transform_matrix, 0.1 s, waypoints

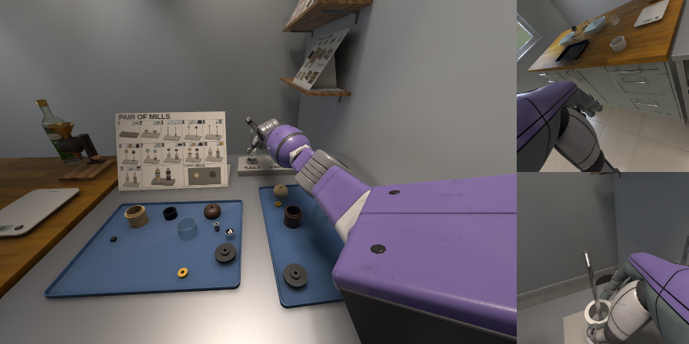R 647 -668 995, 64 7 -76, 13 -99 2, 21, tips 15 22 124, 16 71 125, 6 45 63, -10 42 56. L 328 498 1136, 0 0 -100, -100 0 0, 96, tips 15 12 123, 21 -106 124, 4 -106 125, -13 -107 122. Base. Head -52 31. Camera 140 -71 1343, 53 -67 -51, -78 -62 0
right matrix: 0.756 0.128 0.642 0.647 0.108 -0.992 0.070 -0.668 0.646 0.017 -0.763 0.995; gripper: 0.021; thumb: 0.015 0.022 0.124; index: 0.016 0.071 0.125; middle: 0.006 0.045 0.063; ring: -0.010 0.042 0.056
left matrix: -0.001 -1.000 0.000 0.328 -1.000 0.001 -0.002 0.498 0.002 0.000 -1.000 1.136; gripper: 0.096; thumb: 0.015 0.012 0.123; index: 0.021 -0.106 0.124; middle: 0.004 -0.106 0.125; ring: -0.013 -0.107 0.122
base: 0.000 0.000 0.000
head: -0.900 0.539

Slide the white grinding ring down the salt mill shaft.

right matrix: 0.756 0.132 0.642 0.646 0.113 -0.991 0.071 -0.668 0.645 0.019 -0.764 0.988; gripper: 0.007; thumb: 0.016 0.035 0.122; index: 0.017 0.058 0.122; middle: 0.006 0.044 0.063; ring: -0.010 0.042 0.057
left matrix: -0.001 -1.000 0.000 0.328 -1.000 0.001 0.001 0.498 -0.001 0.000 -1.000 1.135
base: 0.000 0.000 -0.001
head: -0.898 0.539
